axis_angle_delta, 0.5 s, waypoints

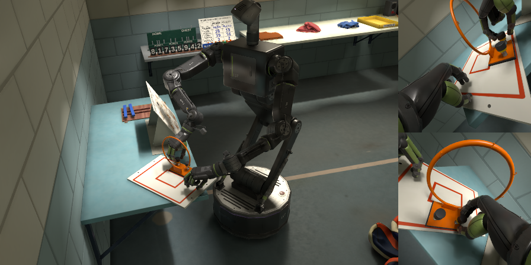R 553 -48 765, 9 -5 -99, 97 -20 10, 28, tips 14 25 125, 24 69 125, 6 68 125, -10 40 65, -22 39 59. L 631 137 739, 26 -32 -91, -57 71 -41, 30, tips 15 -25 124, 24 -69 125, 6 -70 125, -10 -40 66, -22 -39 59. Base. Camera 1428 1037 1724, -59 -62 -51, -70 71 -6

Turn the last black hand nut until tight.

right position: 0.1 -0.1 0.0; rotation: -0.08 0.05 1.00 46.2; gripper: 1.9; thumb: 0.1 0.6 0.0; index: 0.0 -0.3 0.0; middle: 0.0 -0.2 0.0; ring: 0.0 0.1 0.1; little: 0.1 0.0 0.0
left position: -0.3 0.1 -0.9; rotation: 0.29 0.89 -0.34 0.4; gripper: 4.3; thumb: 0.0 1.3 0.2; index: 0.0 0.0 0.0; middle: 0.0 0.0 0.0; ring: 0.0 0.0 0.0; little: 0.0 0.0 0.0
